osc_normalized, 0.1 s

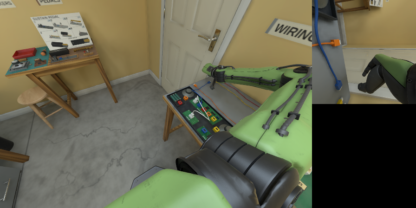R 498 -688 72, 23 -77 -60, 97 20 11, 13, tips 15 27 125, 15 66 126, 7 44 75, -10 40 66. Base. Head -29 52. Camera 117 -36 523, 55 -30 -78, -48 -88 0

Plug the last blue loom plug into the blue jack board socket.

[-0.049, 0.029, -0.041, -0.022, 0.018, -0.055, 0.73, 0.000, 0.000, 0.000, 0.000, 0.000, 0.000, 0.000, 0.000, 0.000, 0.000, 0.000, 0.000, 0.000, 0.000, 0.000, 0.000, 0.000]
